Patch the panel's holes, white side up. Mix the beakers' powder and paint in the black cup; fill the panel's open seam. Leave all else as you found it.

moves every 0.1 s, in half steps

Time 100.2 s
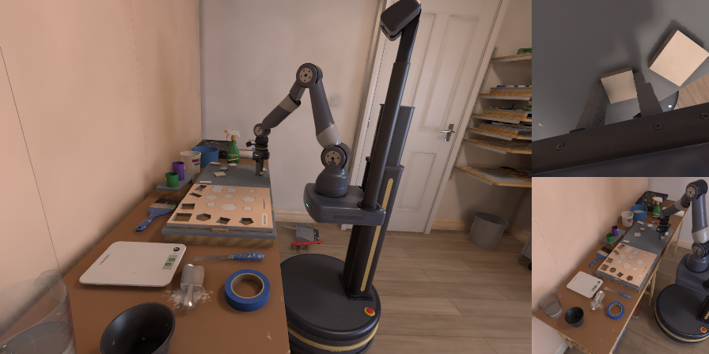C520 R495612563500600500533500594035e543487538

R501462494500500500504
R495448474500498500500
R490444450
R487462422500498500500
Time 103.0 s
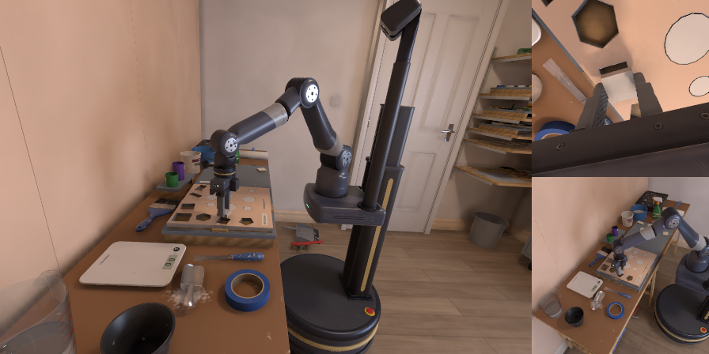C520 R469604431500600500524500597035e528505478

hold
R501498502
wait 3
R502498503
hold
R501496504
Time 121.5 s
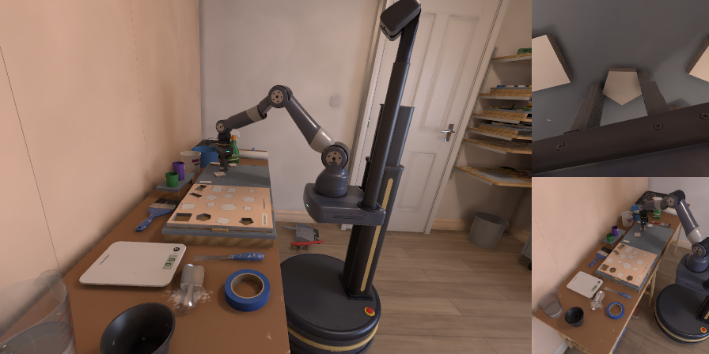C520 R446613571500600499449501586044e514511545

R503494500
R503480500
R502462496
R509446476501504502500
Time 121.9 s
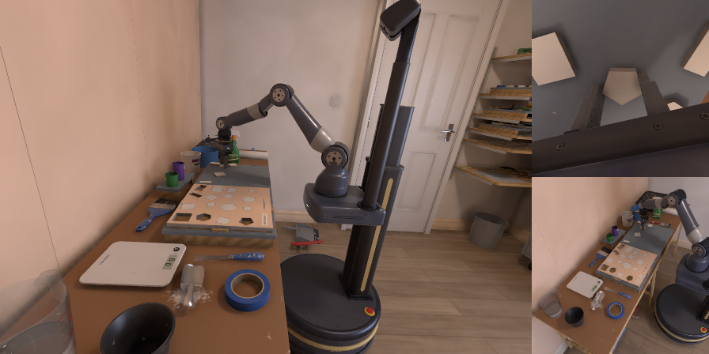C520 R446607571500600500450500587044e515509544

R517440450500508500500
R525460426500510500500
R529484408500510500500
R531496402500508500500
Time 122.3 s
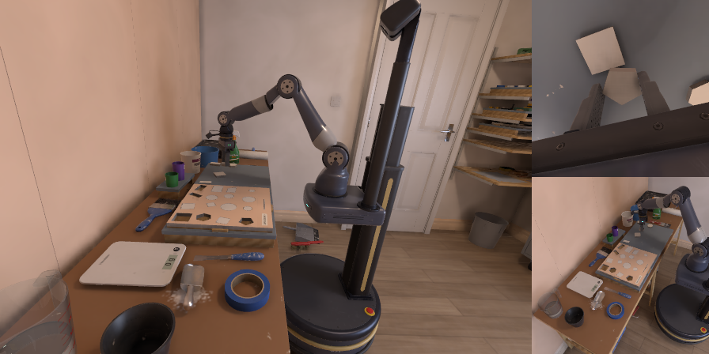C520 R451600553499600500456499590044e522500535

R531498402499508498500
R533500400499508498500
R531500402500508500500
R532498399500510500500
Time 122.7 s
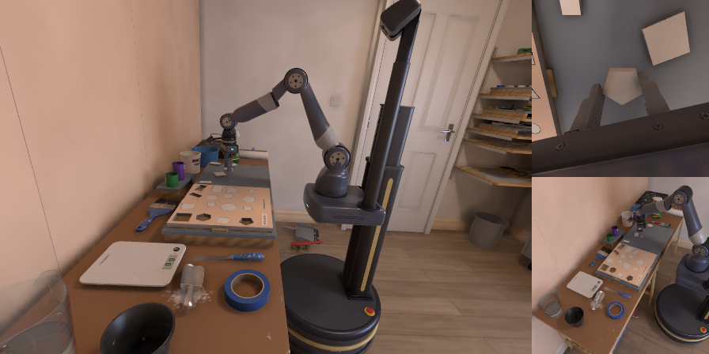C520 R458600531500600501462499593044e527494525

R533498400497510500500
R533498400497508500500
R531500402500508500500
R531500402500510500500
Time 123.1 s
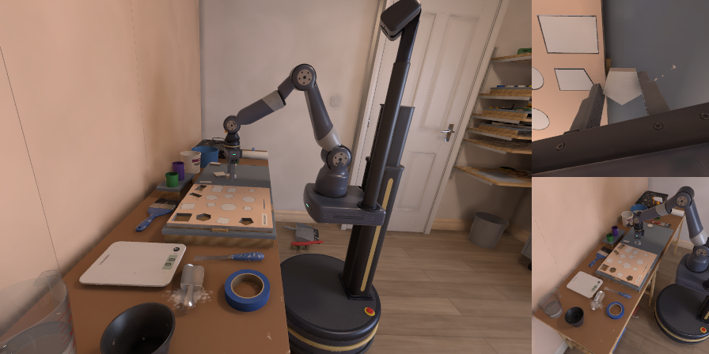C520 R465600509500600501469499595044e532491516

R531498402497510500500
R531498402497508500500
R531500402499508498500
R531500402500508500500
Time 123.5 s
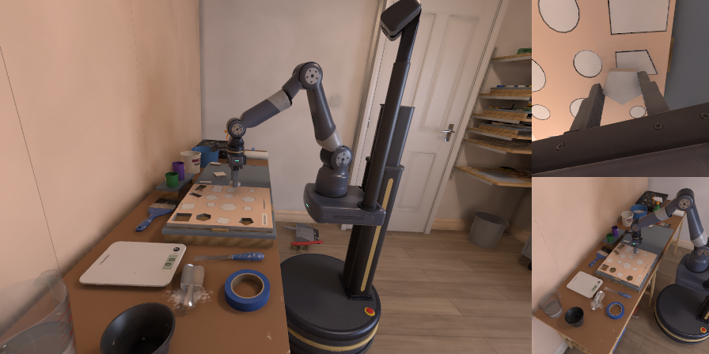C520 R471600487500600501475499597044e536490507

R531498402498508501500
R531498402497510500500
R531498402499510498500
R531500402500508500500
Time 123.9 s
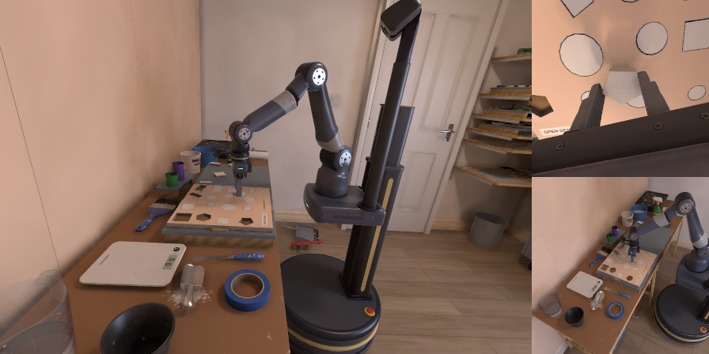C520 R478600465500600501482499598044e538490498

R530498403498508501500
R530498403497508500500
R533500403499510498500
R530506410500510500500
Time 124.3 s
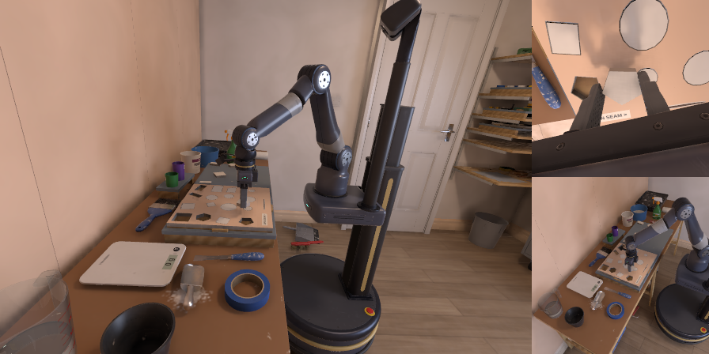C520 R485601443500600501489499599044e539493488

R527512420498508501500
R518514444497506500500
R510512467499504498500
R505506486
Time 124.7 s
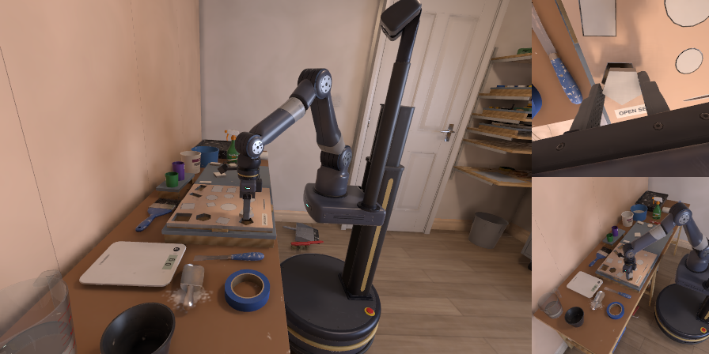C520 R488604432500600500493500600044e539497480

hold
R501498502498502501500
hold
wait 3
R501498504
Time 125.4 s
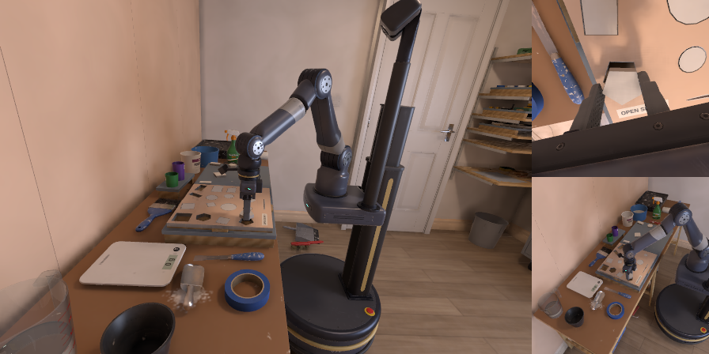C520 R488604432500600500494500600044e539497480

R499498506
hold
hold
hold
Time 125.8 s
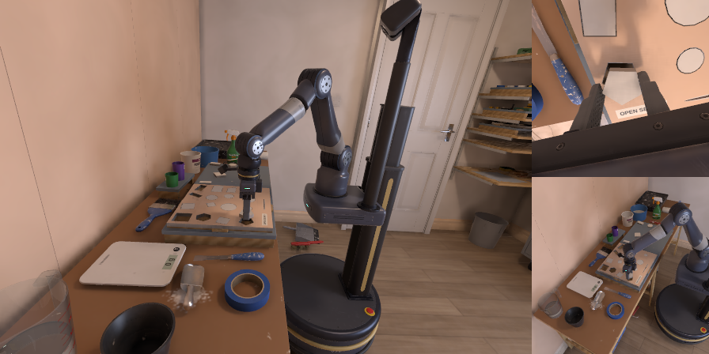C520 R488604432500600500494500600044e539497480

R503508498
R505516496
R503516498
R500510500
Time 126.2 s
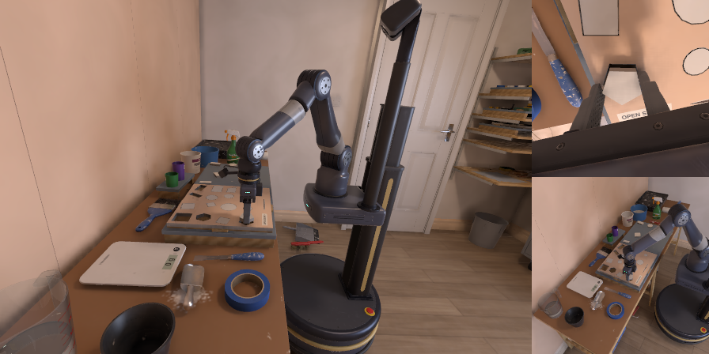C520 R488607431500600500494500600044e538498479

R501508502
R501508502
R501508502
R501506502
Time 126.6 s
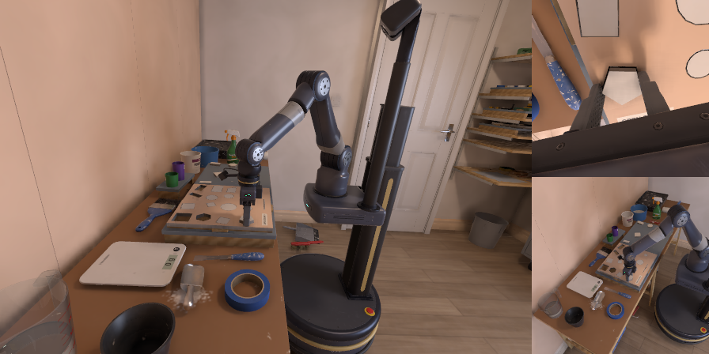C520 R488609431500600500494500600044e537499478

hold
R501500502
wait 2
R501500502500500500510
R501500502500500500506
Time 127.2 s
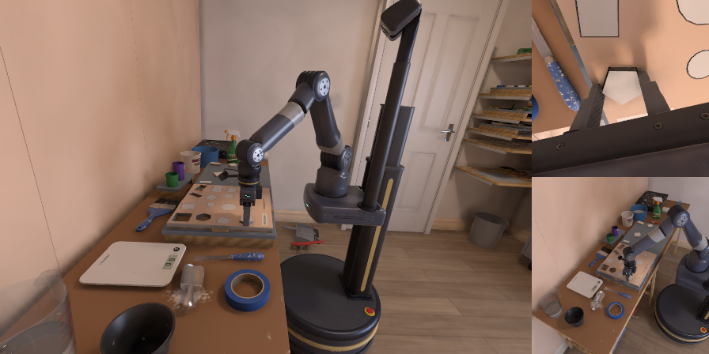C520 R488609431500600500494500600049e537499478

hold
hold
R501494502
R501482502
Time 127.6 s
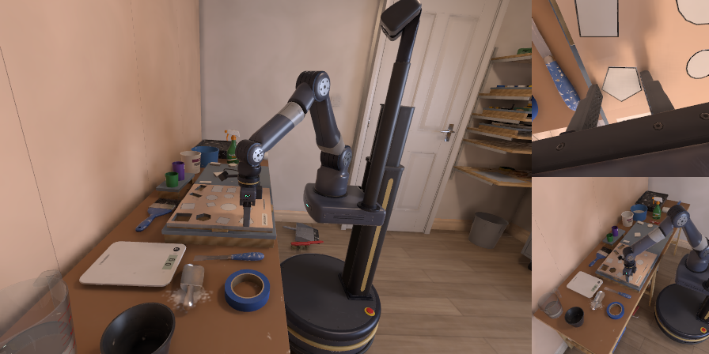C520 R488609431500600500494500600050e537499478

R499470508500502500500
R494466519
R486470541500502500489
R474480569500504500500
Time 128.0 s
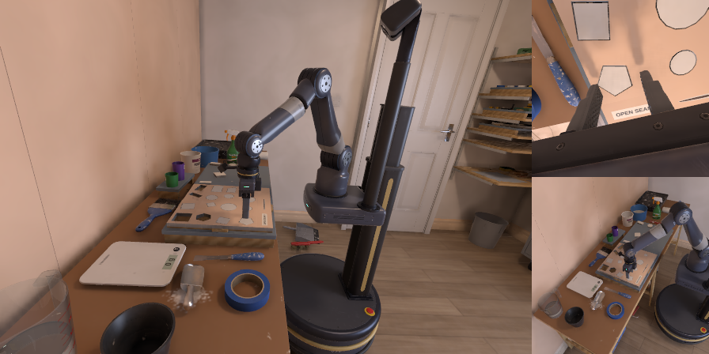C520 R486603436500600500496500600046e539496482

R468490591500504500500
R467496600
R465498604500502500500
R464498602500504500500
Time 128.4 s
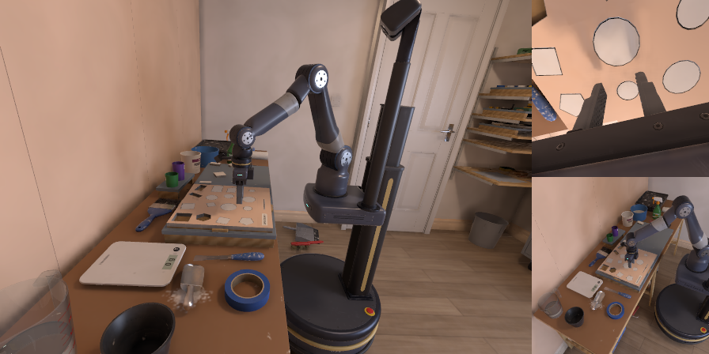C520 R479601457500600500498500600039e537492493

R464498602501504502500
R464498602501504502500
R464500602
R463500605500502500500
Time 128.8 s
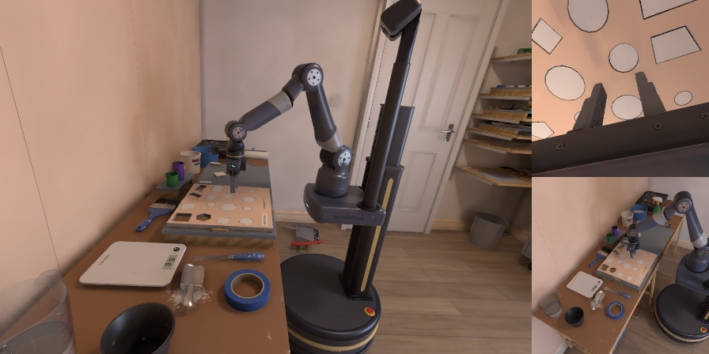C520 R471601479500600500501500600039e535491502

R467498602500504500500
R465498604
R464498602503502500500
R464498602503504500500
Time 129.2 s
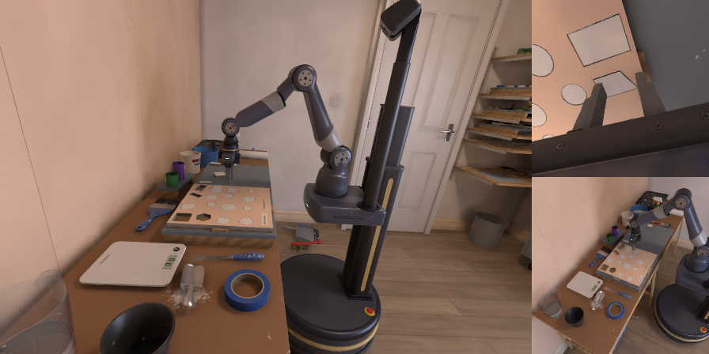C520 R463601502500600500503500600039e531492511

R464498602
R464500602501502502500
R465500601500502500500
R465498601500504500500
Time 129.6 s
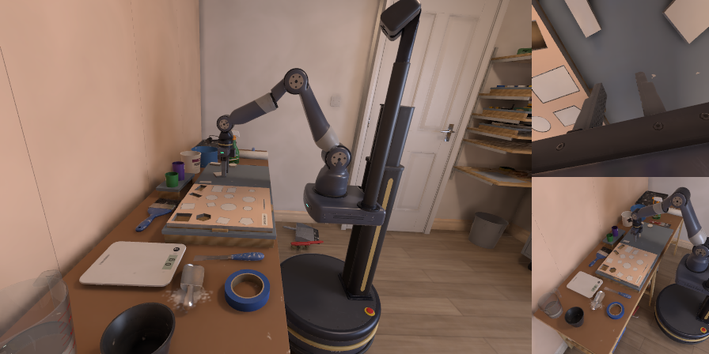C520 R455601524500600500505500600039e525495521

R464498602
R464498602501502502500
R464498602501504502500
R464498602
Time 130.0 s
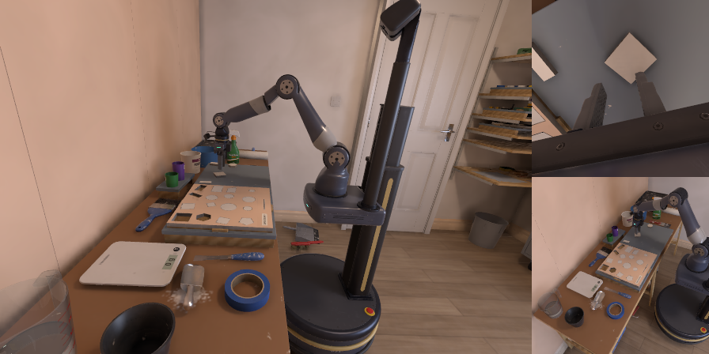C520 R446601547500600500507500600039e519501531

R465498601500502500500
R465498601500504500500
R465498601
R465500601503502500500
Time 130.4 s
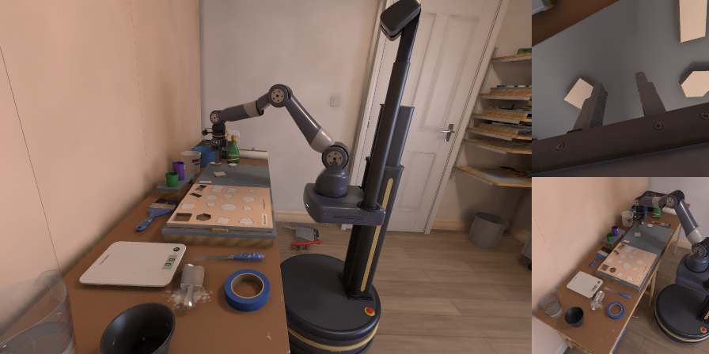C520 R438601569500600499510501600039e513511543

R464502599503504500500
R464506599501504502500
R472512583
R480514557501502502500
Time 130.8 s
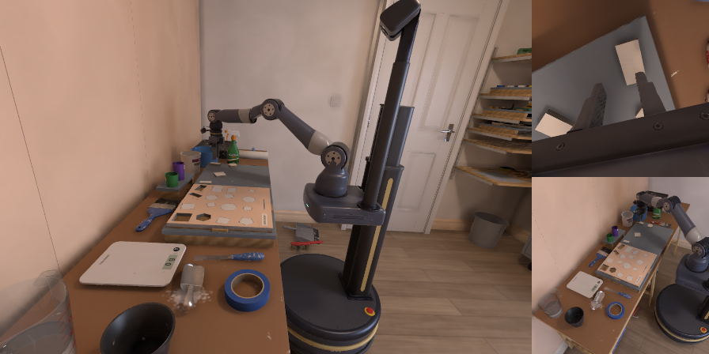C520 R431603590500600500512500599039e506528554

R490510533
R497504512
hold
hold
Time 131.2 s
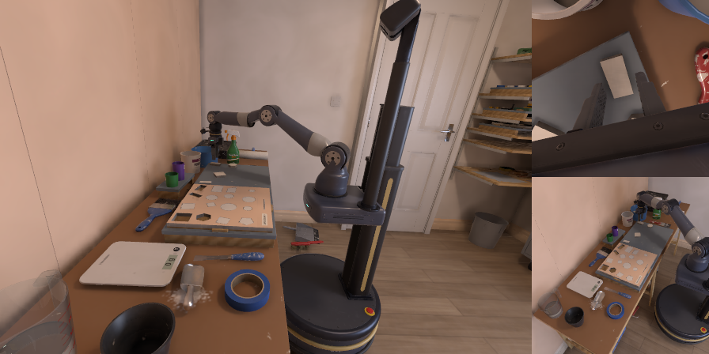C520 R430605594500600500512500599039e504533556

hold
hold
R500498497
hold
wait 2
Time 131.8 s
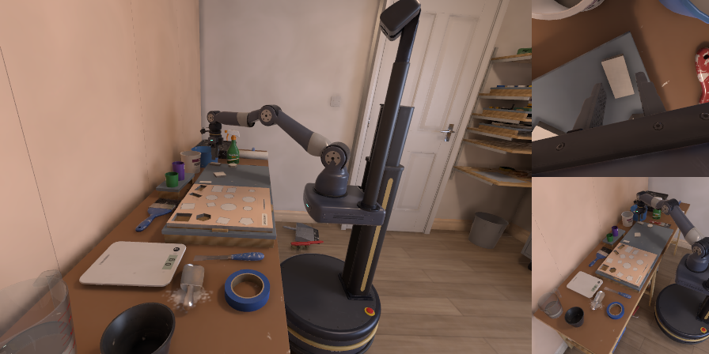C520 R429605594500600500512500599039e504533556

R506518495500502500500
R507538492
R505536494
R503524498
